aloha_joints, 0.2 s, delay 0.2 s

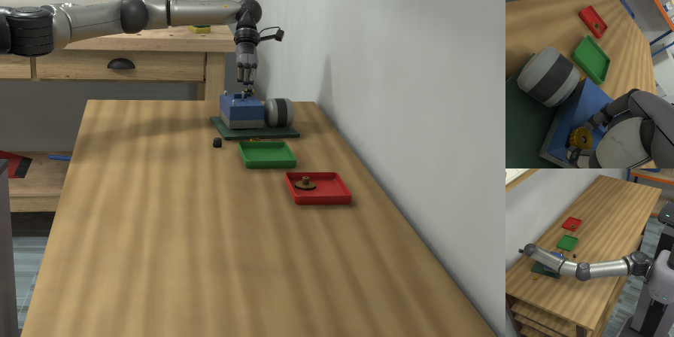R joints 94 38 -93 51 51 -94 90, 209 -657 87, 0 0 -100, -100 3 0, 11, tips 13 23 104, 13 55 105, 5 38 53, -8 35 47. Torso joints 714. Base. Camera -1633 -618 549, 94 -3 -34, -1 -100 4
[1.632, 0.661, -1.630, 0.892, 0.897, -1.632, 1.577, 0.13, 0.013, 0.023, 0.104, 0.013, 0.055, 0.105, 0.005, 0.038, 0.053, -0.008, 0.035, 0.047, 0.714, 0.000, 0.000, 0.000]

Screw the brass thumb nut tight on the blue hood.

[1.663, 0.828, -1.612, 0.599, 0.904, -1.854, 1.899, 0.00, 0.015, 0.028, 0.103, 0.014, 0.047, 0.103, 0.005, 0.038, 0.053, -0.008, 0.036, 0.047, 0.713, 0.000, 0.000, 0.000]
